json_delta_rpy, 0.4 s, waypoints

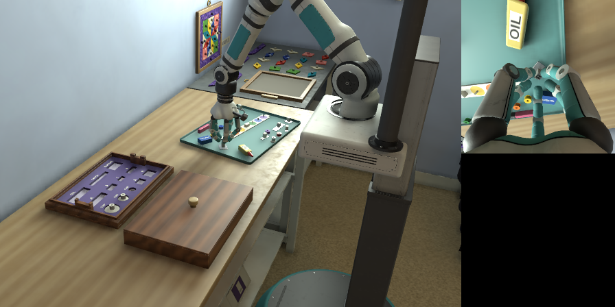R 521 -128 46, 0 0 -100, 98 22 0, 25, tips 0 -21 147, 20 -6 147, 12 17 147, -12 17 147, -19 -7 146. Base. Camera -74 1402 866, 30 -83 -48, -93 -37 4

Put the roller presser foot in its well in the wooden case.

{"arm": {"position": {"x": 0.6, "y": 0.4, "z": -21.3}, "index": {"index_x": 0.1, "index_y": 0.1, "index_z": 0.0}, "middle": {"middle_x": 0.0, "middle_y": 0.1, "middle_z": 0.0}, "ring": {"ring_x": -0.1, "ring_y": 0.1, "ring_z": 0.0}, "little": {"little_x": 0.8, "little_y": 0.8, "little_z": 0.0}}, "base": {"forward": 0.0, "left": -0.1, "turn_left": 0.0}}
